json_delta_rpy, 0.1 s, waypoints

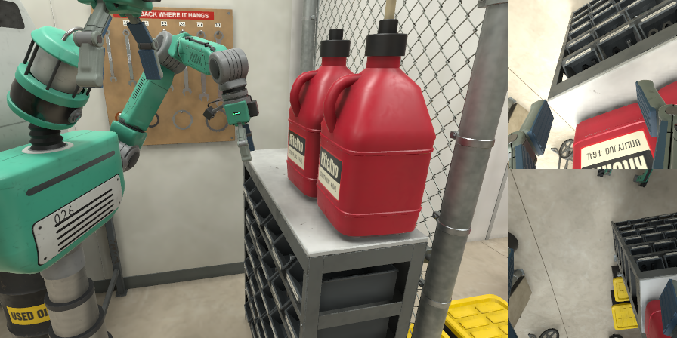R 411 -238 606, 0 0 -100, 0 100 0, 116. L 487 148 407, 21 2 -98, -8 100 0, 76. Base. Camera 632 -599 633, -16 93 -34, 99 17 0

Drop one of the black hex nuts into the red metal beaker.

{"right": {"position": {"x": 0.0, "y": -0.4, "z": -0.3}, "rotation": {"roll": -0.1, "pitch": -0.1, "yaw": 0.0}}, "left": {"position": {"x": 3.4, "y": 7.2, "z": -28.3}, "rotation": {"roll": -0.2, "pitch": 1.2, "yaw": -0.5}, "grip": 0.36}}
